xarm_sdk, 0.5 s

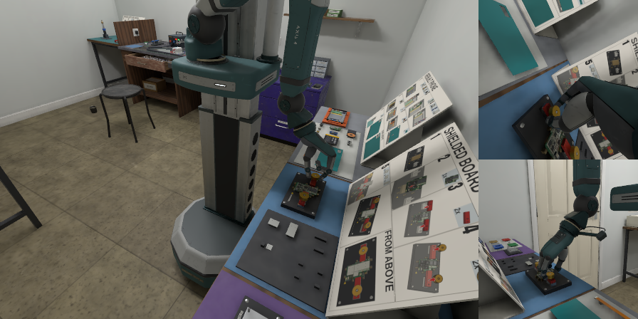R 144 437 43, 28 6 -96, -17 99 1, 10, tips 16 29 124, 15 63 125, 6 44 73. Base. Camera 742 462 483, -73 -35 -58, -46 89 4
arm.set_servo_cartesian([144.2, 437.4, 43.0, 179.4, 16.6, -170.4])
arm.set_gripper_position(86)
arm.move_thumb(15.6, 28.8, 124.3)
arm.move_index(15.2, 63.3, 124.8)
arm.move_middle(6.2, 43.6, 73.3)
base.move(0.0, 0.0, 0.0)

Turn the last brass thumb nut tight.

arm.set_servo_cartesian([144.7, 438.1, 43.2, 179.4, 14.8, -172.5])
arm.set_gripper_position(0)
arm.move_thumb(18.5, 61.0, 110.5)
arm.move_index(21.3, 32.7, 110.7)
arm.move_middle(6.2, 43.7, 68.2)
